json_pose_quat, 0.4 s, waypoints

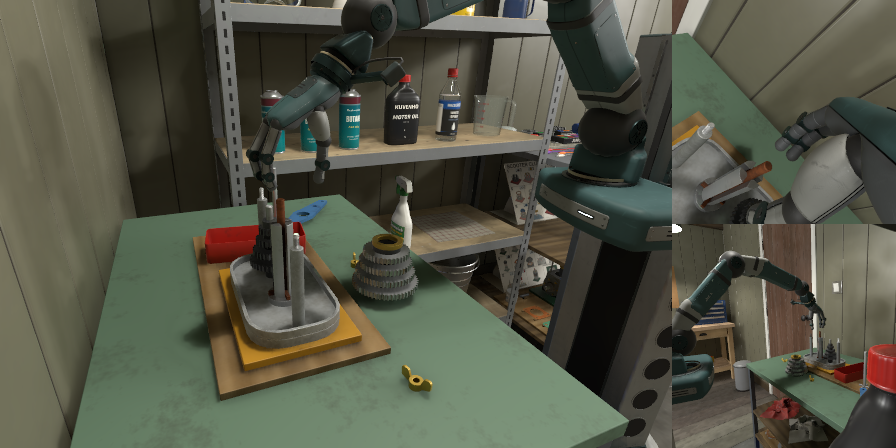R 709 205 1018, 3 -4 -100, 94 34 1, 58, tips 16 10 125, 23 84 125, 6 84 125. Camera 716 764 1176, -11 -92 -38, -99 12 1
{"arm": {"position": [0.709, 0.205, 1.018], "rotation": [0.023, 0.574, 0.819, -0.008], "gripper": 0.058, "thumb": [0.016, 0.010, 0.125], "index": [0.023, 0.084, 0.125], "middle": [0.006, 0.084, 0.125]}}

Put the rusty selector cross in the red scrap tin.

{"arm": {"position": [0.726, 0.211, 1.014], "rotation": [0.004, 0.598, 0.802, -0.001], "thumb": [0.015, 0.010, 0.125], "index": [0.024, 0.084, 0.125], "middle": [0.006, 0.083, 0.125]}}
